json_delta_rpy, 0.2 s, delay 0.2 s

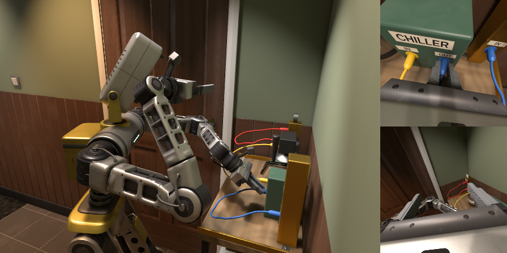R 320 -43 489, 52 85 -7, 85 -52 -4, 110. L 571 -10 98, 75 -18 -64, -33 -94 -11, 16. Base. Camera 346 -840 621, -5 95 -32, 100 5 0

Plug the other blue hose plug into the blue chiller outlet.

{"left": {"position": {"x": -8.7, "y": 3.1, "z": -0.9}, "rotation": {"roll": 0.5, "pitch": 0.7, "yaw": 0.2}, "grip": 0.00}, "base": {"forward": 0.5, "left": -0.2, "turn_left": -0.1}}
